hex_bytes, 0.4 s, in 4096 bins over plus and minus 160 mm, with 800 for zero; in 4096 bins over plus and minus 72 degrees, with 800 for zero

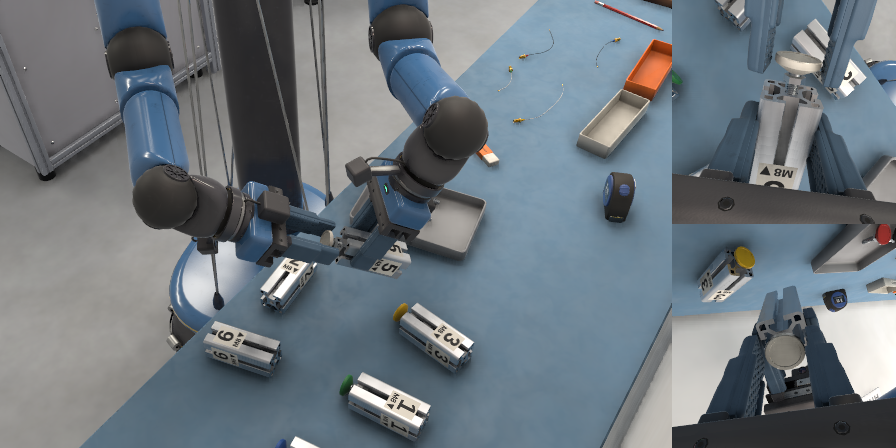R -17 713 639, 84 52 15, -12 -10 99, 35. L 31 735 648, -49 87 -8, -16 0 99, 40. Camera 870, 0 73 69, 100 0 0

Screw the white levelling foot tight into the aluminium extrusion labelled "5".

8017FF7FE81A80024DA03800800800800800800FF3
